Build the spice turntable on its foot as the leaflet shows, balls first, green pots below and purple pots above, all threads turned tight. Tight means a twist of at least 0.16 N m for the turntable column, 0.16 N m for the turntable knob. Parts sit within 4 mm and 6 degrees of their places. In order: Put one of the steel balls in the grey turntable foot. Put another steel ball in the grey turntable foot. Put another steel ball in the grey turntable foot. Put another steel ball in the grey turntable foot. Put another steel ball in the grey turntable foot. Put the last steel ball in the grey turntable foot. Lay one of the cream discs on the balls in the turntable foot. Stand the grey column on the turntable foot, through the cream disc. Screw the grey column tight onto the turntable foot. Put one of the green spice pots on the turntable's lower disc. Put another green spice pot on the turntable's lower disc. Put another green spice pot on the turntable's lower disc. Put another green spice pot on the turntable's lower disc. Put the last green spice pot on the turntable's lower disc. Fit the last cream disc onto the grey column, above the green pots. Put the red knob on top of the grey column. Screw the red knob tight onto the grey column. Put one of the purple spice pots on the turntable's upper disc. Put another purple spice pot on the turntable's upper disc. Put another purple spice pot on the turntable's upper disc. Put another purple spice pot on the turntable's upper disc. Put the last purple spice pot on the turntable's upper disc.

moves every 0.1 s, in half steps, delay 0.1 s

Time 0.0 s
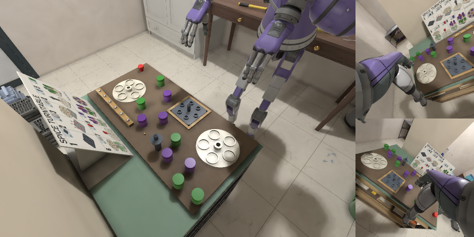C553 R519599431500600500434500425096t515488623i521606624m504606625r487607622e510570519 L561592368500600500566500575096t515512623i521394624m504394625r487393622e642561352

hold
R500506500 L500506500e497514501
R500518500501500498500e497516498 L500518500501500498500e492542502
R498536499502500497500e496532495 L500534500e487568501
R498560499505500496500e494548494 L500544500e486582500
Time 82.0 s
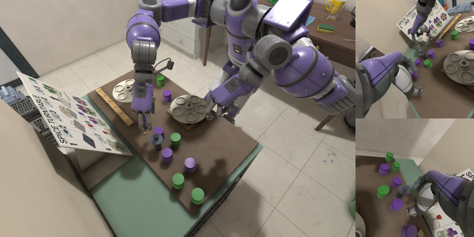C553 R473628345500600501485501401058t515510624i524583625m506584625r490540566e472580443 L533614340501600501593499536049t515486624i524421625m506421625r490460566e621602346

R514508458 L547500418
R508504477 L540500428499502501500
L533500441
L527500457
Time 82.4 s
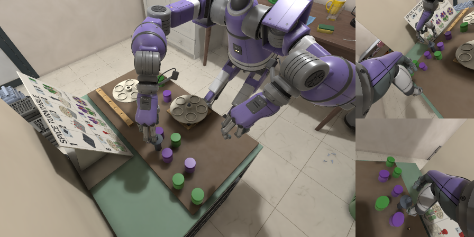C553 R477629335500600501487501401058t515510624i524583625m506584625r490540566e480582434 L543614322500600501594500535049t515486624i524421625m506421625r490460566e629599349

L519500468
R499500499500498500500 L509500481
hold
hold
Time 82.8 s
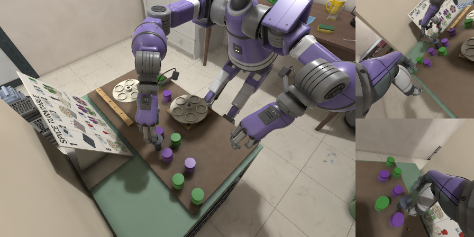C553 R477629335500600500487500401058t515510624i524583625m506584625r490540566e480582434 L547614315500600500594500535049t515486624i524421625m506421625r490460566e630598349

hold
R500514500500502500500
R500530500
R500540500
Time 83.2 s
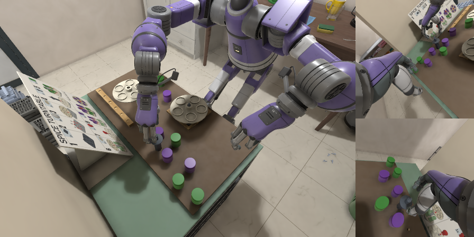C553 R477630335500600500487500401058t515510624i524583625m506584625r490540566e480583434 L547614315500600500594500535049t515486624i524421625m506421625r490460566e630598349

R500540500
R501536501
R500530500
R500522500
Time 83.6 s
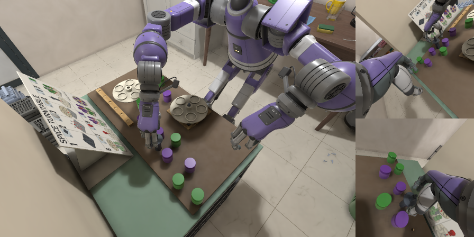C553 R477638335500600500487500401058t515510624i524583625m506584625r490540566e480587434 L547614315500600500594500535049t515486624i524421625m506421625r490460566e630598349

R500514500t500503500i500497500m500497500
Rt500505500i500495500m500495500
R500502500499502499500m500495500
R500500500t500504500i500495500m500495500
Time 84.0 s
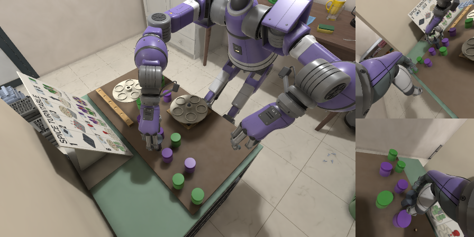C553 R477642335500600500487500401053t515512624i524581625m506581625r490540566e480589434 L547614315500600500594500535049t515486624i524421625m506421625r490460566e630598349

R500500500500500500500t500504500i500495500m500495500
R500500500t500504500i500495500m500495500
Rt500504500i500495500m500495500
Rt500502500i500499500m500499500
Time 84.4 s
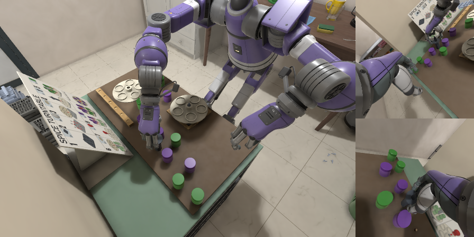C553 R477642335500600500486500401044t515516624i524576626m506576625r490540566e480589434 L547614315500600500594500535049t515486624i524421625m506421625r490460566e630598349

Rt501509499i500497499m500497499r500500498
Rt501515497i499494498m500495498r500500497
Rt501517497i499492499m500493498
R500496500t501517497i499491499m500492498r500500497
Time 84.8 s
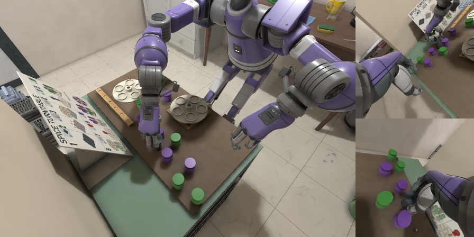C553 R477642335500600500486500401042t515517624i524575625m506575625r490540565e480589434 L547614315500600500594500535049t515486624i524421625m506421625r490460566e630598349

R500480500t501516497r500500497
R501458501500498500500
R507436510500482500500r500500497e492466512
R516422523500464500500
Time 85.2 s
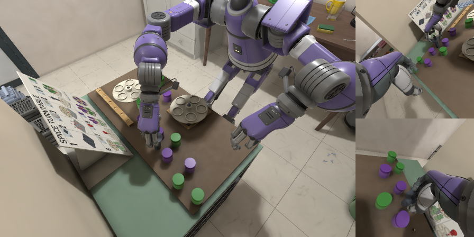C553 R477638335500600500487500401041t515518624i524574625m506574625r490540561e479587434 L547614315500600500594500535049t515486624i524421625m506421625r490460566e630598349

R530430544500448500500t500516497r500501497
R543448565500440500500
R552470579500434500500
R558488584501430499500t501516497r500501498e464512548
